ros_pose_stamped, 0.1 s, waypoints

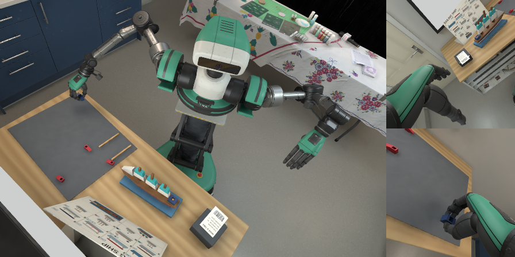R 141 -660 69, 1 1 -100, 86 -51 0, 12, tips 15 33 124, 23 61 125, 6 60 125, -10 43 56, -22 42 51. L 296 411 364, 0 0 -100, -87 49 0, 96, tips 15 12 123, 21 -106 124, 4 -106 125, -13 -107 122, -28 -104 102. Base. Camera 894 -8 1146, -59 -1 -81, -25 95 17
right_pose: {position: {x: 0.1406, y: -0.6597, z: 0.0694}, orientation: {x: -0.868, y: -0.496, z: -0.004, w: 0.001}}
right_gripper: {position: 0.0124}
right_thumb: {thumb_x: 0.0154, thumb_y: 0.0334, thumb_z: 0.1236}
right_index: {index_x: 0.0235, index_y: 0.0611, index_z: 0.1251}
right_middle: {middle_x: 0.0059, middle_y: 0.0604, middle_z: 0.1248}
right_ring: {ring_x: -0.0102, ring_y: 0.0427, ring_z: 0.0557}
right_little: {little_x: -0.0220, little_y: 0.0416, little_z: 0.0509}
left_pose: {position: {x: 0.2963, y: 0.4114, z: 0.3642}, orientation: {x: 0.504, y: -0.864, z: -0.003, w: 0.000}}
left_gripper: {position: 0.0960}
left_thumb: {thumb_x: 0.0150, thumb_y: 0.0120, thumb_z: 0.1231}
left_index: {index_x: 0.0211, index_y: -0.1057, index_z: 0.1242}
left_middle: {middle_x: 0.0040, middle_y: -0.1062, middle_z: 0.1253}
left_ring: {ring_x: -0.0125, ring_y: -0.1069, ring_z: 0.1215}
left_little: {little_x: -0.0281, little_y: -0.1044, little_z: 0.1022}
base: {forward: 0.0000, left: 0.0000, turn_left: 0.000}

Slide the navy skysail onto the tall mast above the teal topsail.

right_pose: {position: {x: 0.1660, y: -0.6417, z: 0.0812}, orientation: {x: -0.872, y: -0.490, z: 0.000, w: 0.001}}
right_gripper: {position: 0.0000}
right_thumb: {thumb_x: 0.0170, thumb_y: 0.0455, thumb_z: 0.1200}
right_index: {index_x: 0.0225, index_y: 0.0545, index_z: 0.1231}
right_middle: {middle_x: 0.0056, middle_y: 0.0538, middle_z: 0.1221}
right_ring: {ring_x: -0.0108, ring_y: 0.0436, ring_z: 0.0554}
right_little: {little_x: -0.0214, little_y: 0.0411, little_z: 0.0507}
left_pose: {position: {x: 0.2970, y: 0.4117, z: 0.3638}, orientation: {x: 0.504, y: -0.864, z: 0.002, w: 0.004}}
base: {forward: 0.0002, left: 0.0000, turn_left: 0.000}
